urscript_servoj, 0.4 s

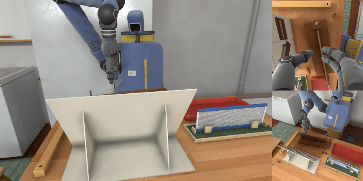R joints 149 23 -129 106 -69 51 -21, 669 -127 1087, -6 -2 -100, -100 -4 6, 28, tips 0 -27 176, 15 24 178, -15 24 178. Torso joints 450. Base. Camera 1411 -5 1283, -94 -1 -33, -1 100 -2
servoj([2.6086, 0.3981, -2.2540, 1.8449, -1.2013, 0.8960, -0.3604])
rq_move(207)
set_thumb([0.000, -0.027, 0.176])
set_index([0.015, 0.024, 0.178])
set_middle([-0.015, 0.024, 0.178])
set_torso([0.450])
set_base([0.000, 0.000, 0.0000])

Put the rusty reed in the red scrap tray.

servoj([2.5823, 0.3518, -2.1691, 1.9245, -1.1264, 0.8819, -0.4052])
set_middle([-0.015, 0.025, 0.178])
set_base([0.000, 0.000, 0.0002])
